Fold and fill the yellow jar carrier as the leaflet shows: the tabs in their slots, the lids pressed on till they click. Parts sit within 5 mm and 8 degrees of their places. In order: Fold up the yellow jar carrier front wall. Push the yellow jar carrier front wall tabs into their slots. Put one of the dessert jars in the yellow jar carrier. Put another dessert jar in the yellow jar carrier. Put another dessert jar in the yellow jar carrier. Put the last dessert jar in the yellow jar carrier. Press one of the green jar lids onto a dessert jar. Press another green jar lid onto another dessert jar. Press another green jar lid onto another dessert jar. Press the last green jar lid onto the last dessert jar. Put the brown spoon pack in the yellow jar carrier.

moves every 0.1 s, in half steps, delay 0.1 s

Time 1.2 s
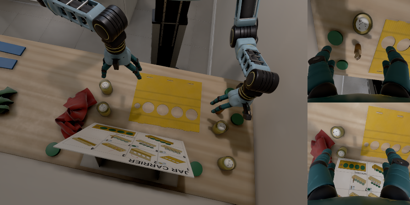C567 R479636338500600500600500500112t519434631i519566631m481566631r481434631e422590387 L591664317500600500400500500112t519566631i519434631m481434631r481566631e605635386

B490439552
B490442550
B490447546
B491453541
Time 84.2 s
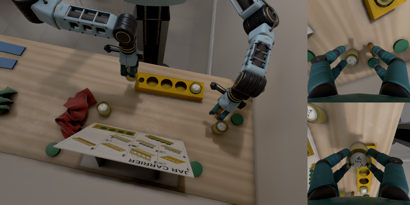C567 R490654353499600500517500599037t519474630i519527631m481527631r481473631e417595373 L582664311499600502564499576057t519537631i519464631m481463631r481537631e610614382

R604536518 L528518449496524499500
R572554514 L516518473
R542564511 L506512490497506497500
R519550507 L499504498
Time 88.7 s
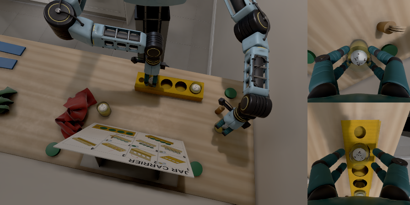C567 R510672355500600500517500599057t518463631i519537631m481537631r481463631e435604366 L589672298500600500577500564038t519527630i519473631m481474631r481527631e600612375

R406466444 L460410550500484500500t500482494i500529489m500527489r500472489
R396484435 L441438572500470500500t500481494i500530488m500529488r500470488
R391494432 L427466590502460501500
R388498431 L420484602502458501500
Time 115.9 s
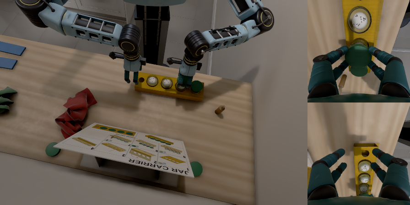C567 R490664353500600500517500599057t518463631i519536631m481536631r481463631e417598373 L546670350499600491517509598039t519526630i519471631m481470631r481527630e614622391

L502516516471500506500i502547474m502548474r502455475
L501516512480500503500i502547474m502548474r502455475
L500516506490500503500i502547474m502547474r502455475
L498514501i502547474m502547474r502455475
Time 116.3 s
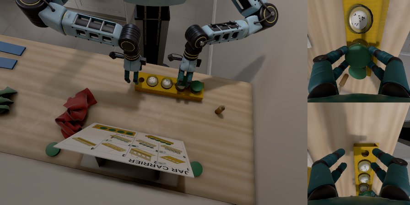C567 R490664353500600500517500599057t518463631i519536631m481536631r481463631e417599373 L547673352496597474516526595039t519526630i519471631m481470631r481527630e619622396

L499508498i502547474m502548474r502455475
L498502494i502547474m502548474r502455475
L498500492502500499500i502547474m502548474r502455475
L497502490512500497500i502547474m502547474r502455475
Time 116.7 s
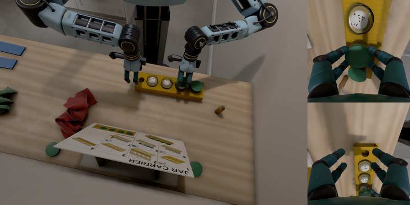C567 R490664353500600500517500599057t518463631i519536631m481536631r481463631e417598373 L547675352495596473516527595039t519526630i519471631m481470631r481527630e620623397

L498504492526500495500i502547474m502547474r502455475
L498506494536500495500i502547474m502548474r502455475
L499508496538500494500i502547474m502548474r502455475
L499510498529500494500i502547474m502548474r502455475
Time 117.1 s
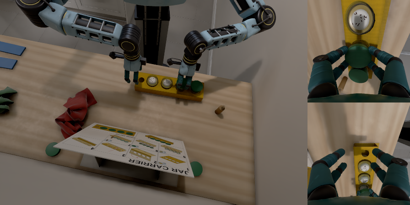C567 R490664353500600500517500599057t518463631i519536631m481536631r481463631e417598373 L547675351497599485516516597039t519526630i519471631m481470631r481527630e616623393

L498508501520500497500i502547474m502547474r502455475
Li502547474m502547474r502455475
L499502504504500499500i502547474m502548474r502455475
Li502547474m502547474r502455475
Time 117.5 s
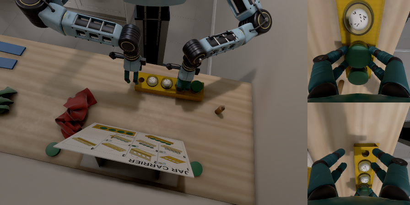C567 R490664353500600500517500599057t518463631i519536631m481536631r481463631e417598373 L547677350500600499516501599039t519526630i519471631m481470631r481527630e613624390

Li502547474m502547474r502455475
Li502547474m502547474r502455475
Li502547474m502547474r502455475
L501504502i502547474m502547474r502455475
L501512502i502547474m502547474r502455475
L501518502i502547474m502547474r502455475
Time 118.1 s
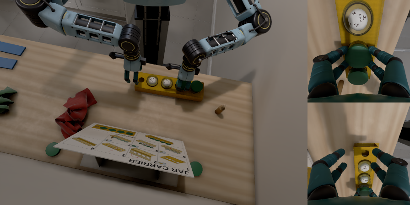C567 R490664353500600500517500599057t518463631i519536631m481536631r481463631e417598373 L547677350500600499517501599039t519526630i519471631m481470631r481527630e612624390

R500500500 L501522502t499471489i502547474m502547474r502455475
L501524502i502547474m502547474r502455475
L501524504t500470487m500547475
L501518504
L501506504
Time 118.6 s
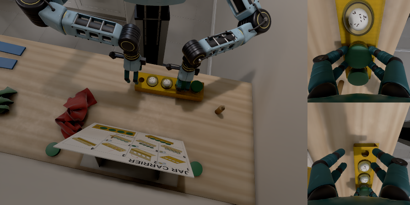C567 R490664353500600500517500599057t518463631i519536631m481536631r481463631e417599373 L547678350500600499516501599039t519526630i519471630m481471630r481527630e612624390

L501500504
L501500504
hold
L499500504
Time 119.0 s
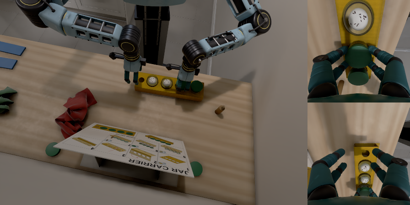C567 R490665353500600501517499599057t518463631i519536631m481536631r481463631e417599373 L547677350500600499517501599039t520526629i519471630m481471630r481527630e612624390

hold
hold
hold
L501500502502500501500t499483495i500529490m500529490r500472490
Lt500498500i500503500m500503500r500497500
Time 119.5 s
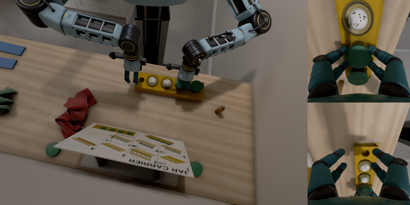C567 R490664353500600500517500599057t518463631i519536631m481536631r481463631e417599373 L547677350500600499517501599039t520526629i519471630m481471630r481527630e612624390

Lt500502500i500498500m500498500r500502500
Lt500503500i500497500m500497500r500503500
L501502502t500509500i500492500m500492500r500509500
Lt499511501i500491500m500491500r500510500
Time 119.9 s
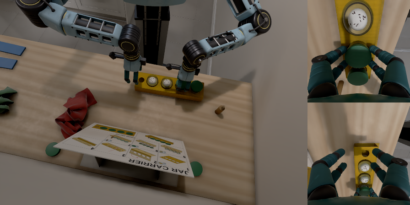C567 R490664353500600500517500599057t518463631i519536631m481536631r481463631e417599373 L547677350500600500517500599046t520530630i519467631m481467631r481531630e612624390

Lt498509501i500493500m500494500r500508500
Lt499503500i500498500m500498500r500503500
Lt499500500
hold
L501490502
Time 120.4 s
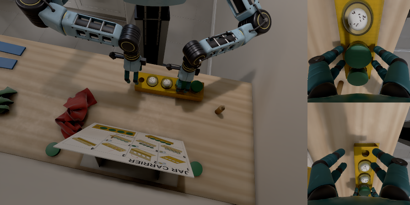C567 R490664353500600500517500599057t518463631i519536631m481536631r481463631e417599373 L547677351500600500517500599062t519539631i519460631m481460631r481539631e612624390

L502472501
L512452497500502500500
L528436488500506500500
L551434476500510500500
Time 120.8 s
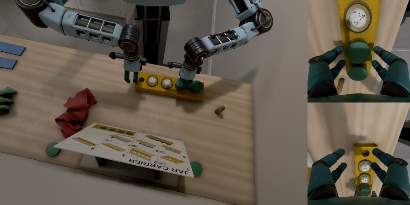C567 R490664353500600500517500599057t518463631i519536631m481536631r481463631e417599373 L548672350500600500517500599062t519539631i519460631m481460631r481539631e613623390

L579450462499516498500
L599470453499522498500
L610486448500526500500
L616494446500526500500
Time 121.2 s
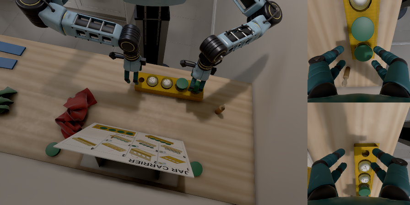C567 R490664353500600500517500599057t518463631i519536631m481536631r481463631e417599373 L561665343500600500527500596062t519539631i519460631m481460631r481539631e619617392

L615498444500526500500
L617498444499524498500e523472517
L615498444499524498500
L616498446498526499500
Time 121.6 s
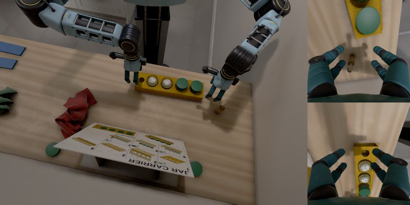C567 R490664353500600500517500599057t518463631i519536631m481536631r481463631e417599373 L581664334499600501541500591062t519539631i519460631m481460631r481539631e624613396

L616498446498526499500
L616498446498526499500
L614498447499524498500
L604498449499522498500
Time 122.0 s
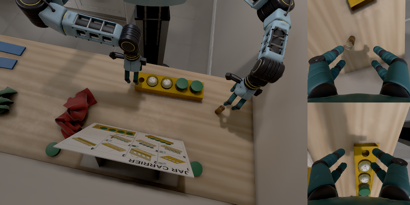C567 R490664353500600500517500599057t518463631i519536631m481536631r481463631e417599373 L601664324499600501555500584062t519539631i519460631m481460631r481539631e626610397

L588500458498520499500
L564498470497514497500
L535498484497508497500
L513498494
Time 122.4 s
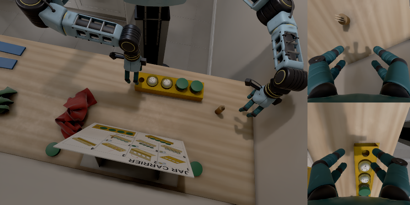C567 R490664353500600500517500599057t518463631i519536631m481536631r481463631e417599373 L615664317499600501563500577062t519539631i519460631m481460631r481539631e624609394

hold
hold
hold
B501501497
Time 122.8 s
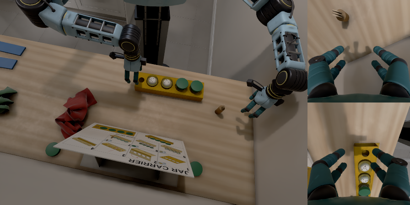C567 R490664353500600500517500599057t518463631i519536631m481536631r481463631e417599373 L616664316500600500564500577062t519539631i519460631m481460631r481539631e623609393

B503506488
B507513474
B510520459
B514525447
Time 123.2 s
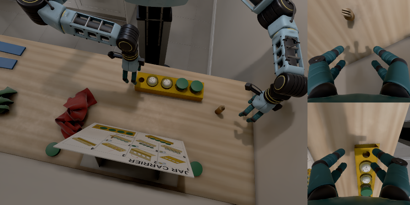C567 R488664353500600500522500598057t518463631i519536631m481536631r481463631e417599375 L612664309500600500568500573062t519539631i519460631m481460631r481539631e624609387

B517530438
B519533431
B520535427
B520534427
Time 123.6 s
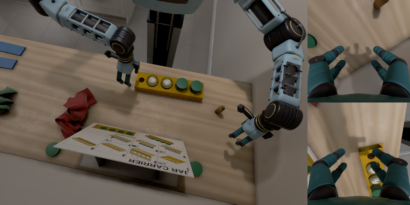C567 R483664350500600500540500591057t518463631i519536631m481536631r481463631e417599386 L597664284500600500581500559062t519539631i519460631m481460631r481539631e623609361

B519533430
B517530436
B515526445
B512520457
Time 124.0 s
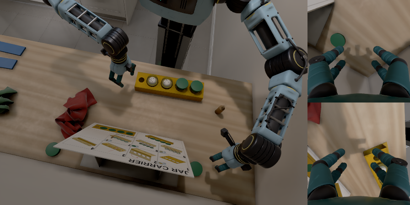C567 R477664350500600500558500581057t518463631i519536631m481536631r481463631e420599398 L575665262500600500591500541062t519539631i519460631m481460631r481539631e616609331

B508514471
B503507486
hold
hold
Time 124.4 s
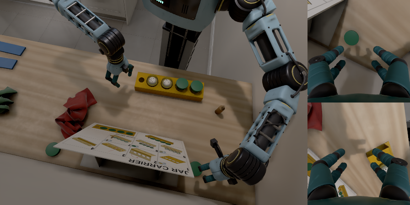C567 R475665349500600501564499577057t518463631i519536631m481536631r481463631e422599404 L566665255500600500594500535062t519539631i519460631m481460631r481539631e611609318

hold
hold
hold
hold
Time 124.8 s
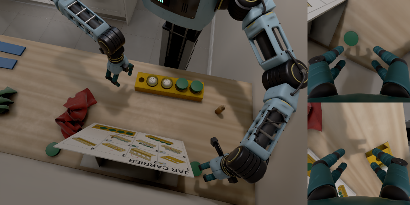C567 R475664350500600500564500577057t518463631i519536631m481536631r481463631e422599404 L566664255500600500594500535062t519539631i519460631m481460631r481539631e611609318

hold
hold
L491520505500502500500
L482546503500506500500
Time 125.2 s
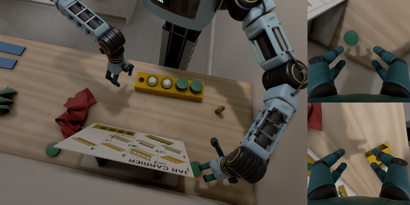C567 R475664350500600500564500577057t518463631i519536631m481536631r481463631e422599404 L566664255500600500594500535062t519539631i519460631m481460631r481539631e611609318

L471578501500508500500
L465598501500510500500
L464608504500510500500
L468604504498510499500
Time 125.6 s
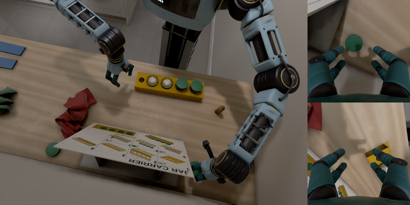C567 R475664350500600500564500577057t518463631i519536631m481536631r481463631e422599404 L562678255500600501595500530062t519539631i519460631m481460631r481539631e606613318

L479586506
L489564505
L497536503
hold
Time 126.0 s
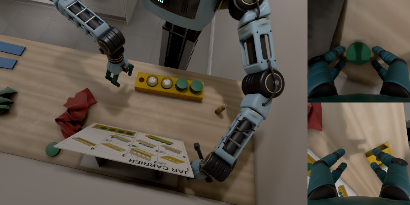C567 R475664350500600500564500577057t518463631i519536631m481536631r481463631e422599404 L558692255501600500596499527062t519539631i519460631m481460631r481539631e599619318

hold
hold
hold
Rt500498500i500503500m500503500r500498500 Lt500488500i500512500m500512500r500488500
hold
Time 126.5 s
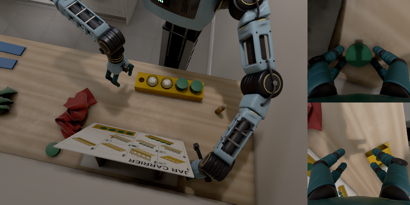C567 R475664350500600500564500577057t518463631i519536631m481536631r481463631e422599404 L558693255500600500596500527062t519539631i519460631m481460631r481539631e598619318

Ri500502500 Lt500488500i500512500m500512500r500488500
Lt500499500i500512500m500500501r500489500
Lt500488497i500519496m500519496r500483496
Lt500476491i500537485m500538485r500466486
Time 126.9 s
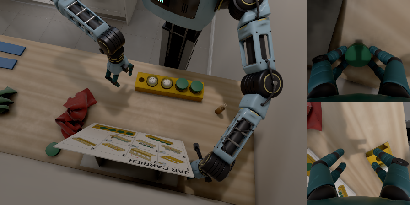C567 R475664350500600500564500577061t518461631i519539631m481539631r481461631e422599404 L558693255500600500596500527045t519529631i519468632m481467631r481529631e598619318

Lt500467485i500549473m500550472r500454473
Lm500549473
R490500509500506500500 L508492506t499469487m500547474r500455474
R472498518500516500500 L523476508500498500500t498470487
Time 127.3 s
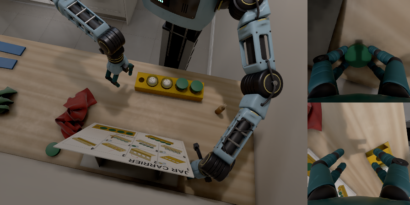C567 R475664350500600500564500577061t518461631i519539631m481539631r481461631e422599404 L558693255500600500596500527040t520526630i519470631m481471631r481526631e598619318

R448498530498528501500 L537454515500494500500
R430498540498540501500 L549430520500490500500
R419500547498546501500 L543408528500488500500
R414500550498548501500 L523390533500486500500e558456509
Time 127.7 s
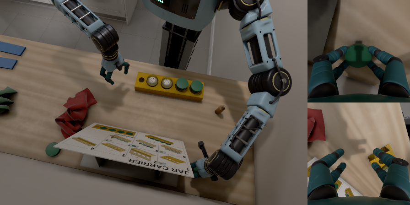C567 R468664353500600500574500568061t518461631i519539631m481539631r481461631e418598411 L563687257500600500595500530040t520526630i519470631m481471631r481526631e606617319

R412500549498548501500 L502378539502484499500
R412500549498548501500 L489372542502484499500
R412500549500548500500 L475380552502484501500
R412498549501550502500 L459396565502484499500
